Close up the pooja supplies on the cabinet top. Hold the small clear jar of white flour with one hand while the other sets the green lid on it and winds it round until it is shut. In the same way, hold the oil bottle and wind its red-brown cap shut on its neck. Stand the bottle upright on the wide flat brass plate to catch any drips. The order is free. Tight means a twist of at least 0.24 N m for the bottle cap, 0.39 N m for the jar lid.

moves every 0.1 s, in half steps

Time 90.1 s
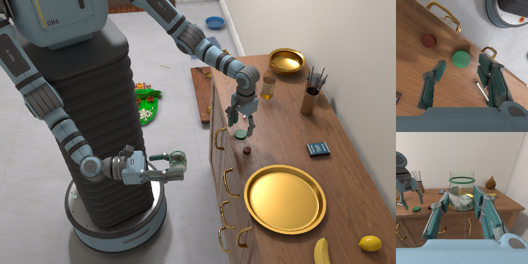C547 R485706403600500505505500400046e390679439 L539746478500600500430500572068e493677515

L498530499
L500520500
L500512500
L500506500
hold
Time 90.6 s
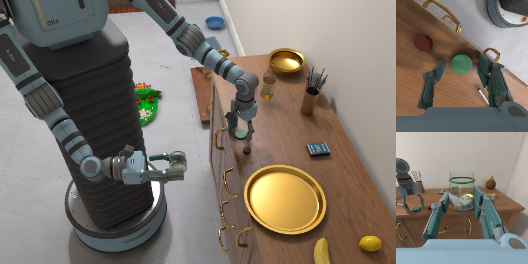C547 R485706403600500505505500400046e390679439 L539752478500600500431500572068e492676512

hold
L500500500500500500469
hold
hold
hold
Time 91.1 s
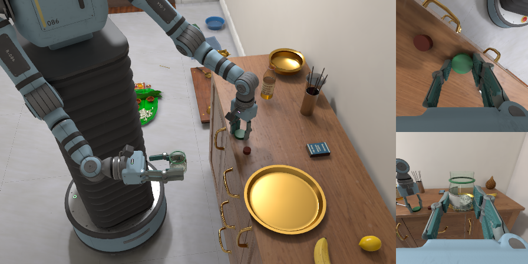C547 R485706403600500505505500400046e390679439 L539752478500600500431500572044e492676512

hold
hold
hold
L499498502500500500490
hold
hold
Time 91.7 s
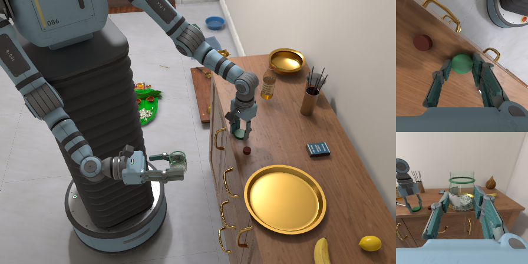C547 R485706403600500505505500400046e390679439 L539752478500600500431500572043e492677512

hold
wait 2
L500492497
L498482496
L494468485502502501500
L487456471502502504500
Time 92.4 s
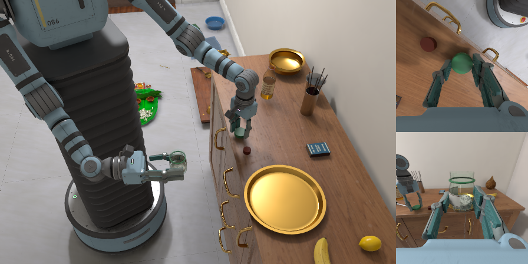C547 R485706403600500505505500400046e390679439 L539747476500600500431500573043e492677513

L479446449503504505500
L472438430505506507500
L465434420505508507500
L461432416504508508500
L458432416502508507500
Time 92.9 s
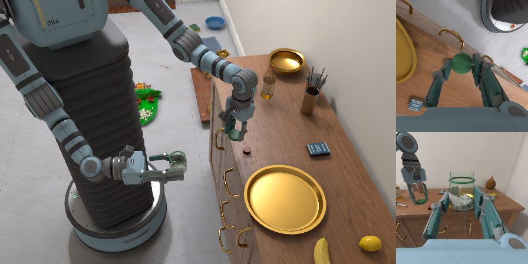C547 R485706403600500505505500400046e390679439 L531731458495600504435494576043e491673500

L456432418502510507500
L457432420502510504500
L457428420502508504500
L454426421502508501500
L451428424502508501500
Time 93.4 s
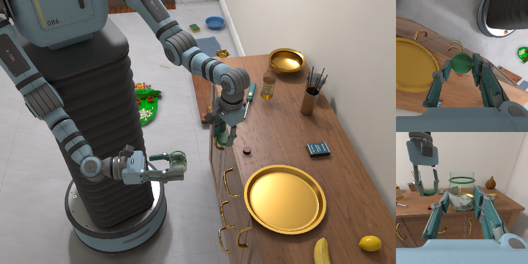C547 R485706403600500505505500400046e390679439 L519713437493600506442491581043e486663482

L450428428500508500500
L449426430497508500500
L449426432496510499500
L448426434497510497500
L445426434497508497500
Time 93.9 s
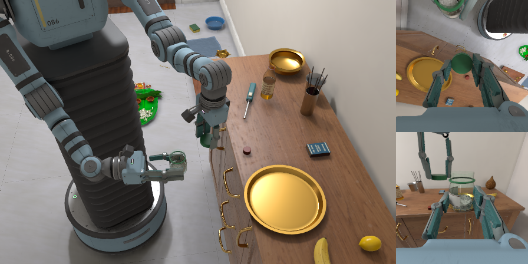C547 R485706403600500505505500400046e390679439 L506693419495600505448493585043e479650468

L443428437495508496500
L437442441494510495500
L434458445494510495500
L437482454495508496500
L445502463
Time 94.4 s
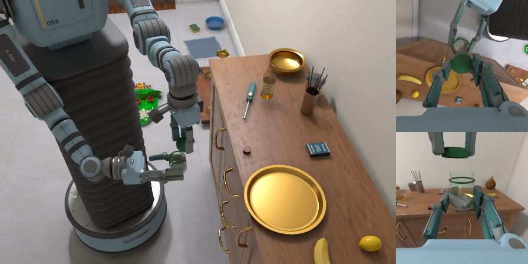C547 R485706403600500505505500400046e390679439 L490683406500600502455498589043e469639460

L462516477497504500500
L480518486
L494514495497500500500
L500508500
hold
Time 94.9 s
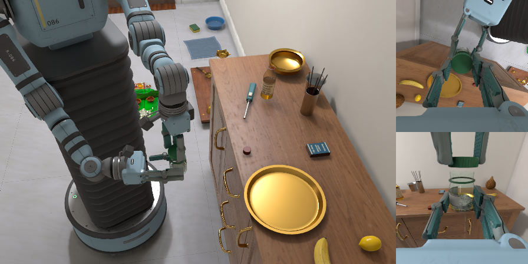C547 R485706403600500505505500400046e390679439 L486686403500600500455500589043e466639459

L500502503
hold
hold
L500500500500494500500
L500500500500460500500
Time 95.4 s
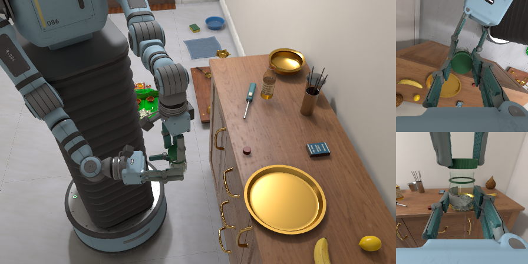C547 R485706403600500505505500400046e390679439 L486686403500600500452500588043e466640459

L499498502500422500500
L499498502500400500500
L499500502500398500500
L499500502500398500500
L499500502500406500500
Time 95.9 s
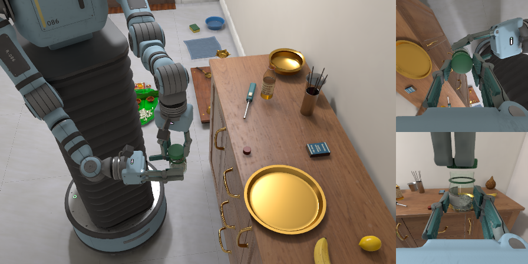C547 R485706403600500505505500400046e390679439 L485686403500600500402500519043e465640459

L500504503500438500500
L503508503500474500500
L503510503500504500500
L502508501500524500500
L502504501500534500500
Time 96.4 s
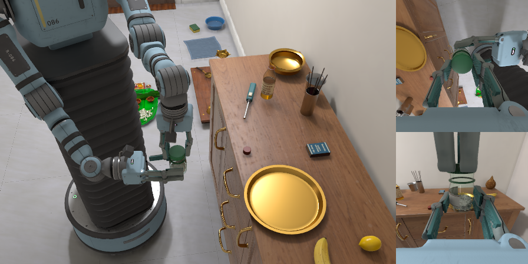C547 R485706403600500505505500400046e390679439 L486688404500600500401500511043e466642459

L499502502500538500500
L499504502500538500500
L502504501500540500500
L503504500500530500500
L500504500501516498500
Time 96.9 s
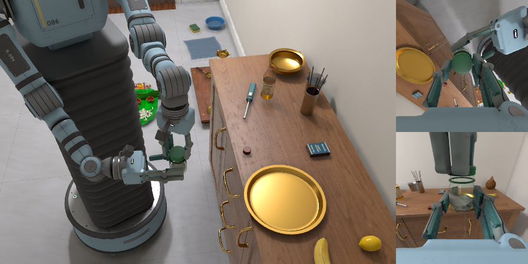C547 R485705403600500505505500400046e390679439 L486689404500600500408500540043e466642459

L499504502
L499506502
hold
hold
hold
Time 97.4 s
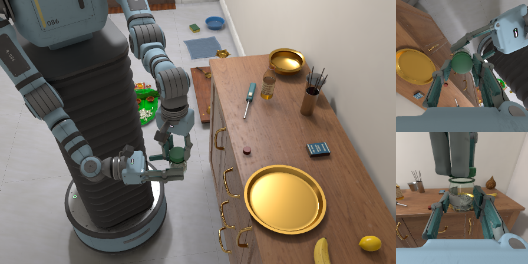C547 R485706403600500505505500400046e390679439 L486689404500600500409500541043e466642459

L500502500500526500500
L500502500500556500500
L500502500500586500500
L500504500500604500500
L500504500500614500500
